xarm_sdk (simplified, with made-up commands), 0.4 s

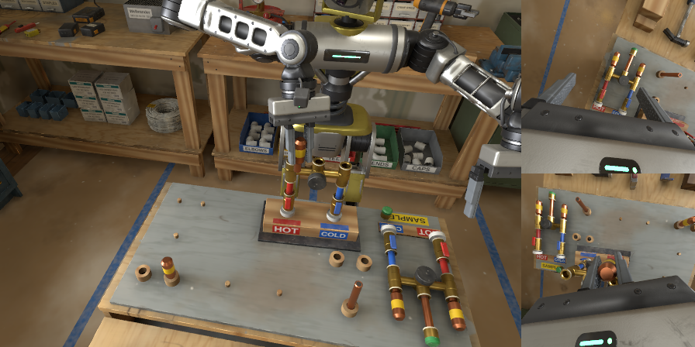R 471 -106 293, 36 11 -93, 31 -95 1, 24. L 546 272 264, 36 4 -93, 10 -99 0, 110. Base. Camera 1016 -125 739, -73 -8 -67, -12 99 0
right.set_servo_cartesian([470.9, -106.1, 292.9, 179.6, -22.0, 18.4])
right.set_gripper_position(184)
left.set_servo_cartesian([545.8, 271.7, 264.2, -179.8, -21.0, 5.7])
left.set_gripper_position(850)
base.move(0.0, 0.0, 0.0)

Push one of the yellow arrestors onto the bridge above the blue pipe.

right.set_servo_cartesian([433.6, -21.3, 319.5, 180.0, -22.0, 28.5])
right.set_gripper_position(0)
left.set_servo_cartesian([545.7, 271.9, 264.4, -179.8, -21.0, 5.7])
base.move(-0.1, -0.1, 0.0)
